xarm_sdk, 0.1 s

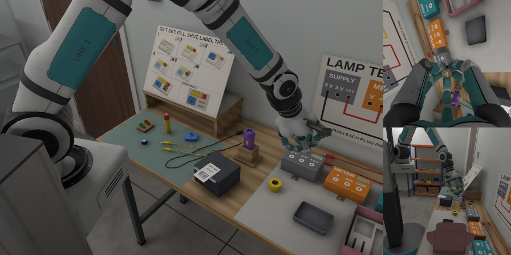R 440 -503 1030, 27 -37 -89, 10 93 -35, 22, tips 0 -18 146, 17 -6 147, 11 16 146, -12 16 146, -18 -6 146. Camera -288 -437 1601, 75 28 -59, 31 -95 -6
arm.set_servo_cartesian([440.3, -503.2, 1030.3, -158.4, 16.8, -179.4])
arm.set_gripper_position(118)
arm.move_thumb(0.0, -17.9, 146.2)
arm.move_index(17.0, -5.6, 146.6)
arm.move_middle(11.2, 15.5, 145.9)
arm.move_ring(-12.0, 16.0, 146.0)
arm.move_little(-18.3, -6.0, 146.4)

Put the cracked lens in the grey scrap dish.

arm.set_servo_cartesian([412.5, -526.9, 1015.6, -164.7, 13.9, -187.5])
arm.set_gripper_position(38)
arm.move_thumb(0.0, -9.4, 141.8)
arm.move_index(5.0, -1.6, 140.5)
arm.move_middle(4.8, 6.2, 140.3)
arm.move_ring(-6.5, 5.4, 140.0)
arm.move_little(-5.5, -2.1, 139.4)
